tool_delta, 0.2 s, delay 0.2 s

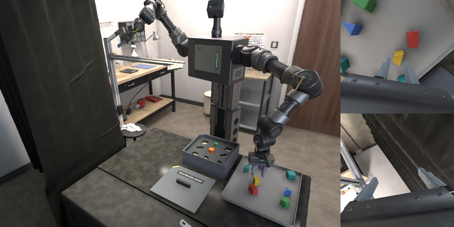R -380 157 1455, -86 50 7, -31 -41 -86, 110. L 415 750 822, 0 100 0, -98 0 19, 36. Base. Camera 815, -2 43 90, 100 4 0

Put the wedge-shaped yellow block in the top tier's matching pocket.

R500500500 L500502518 B500500500
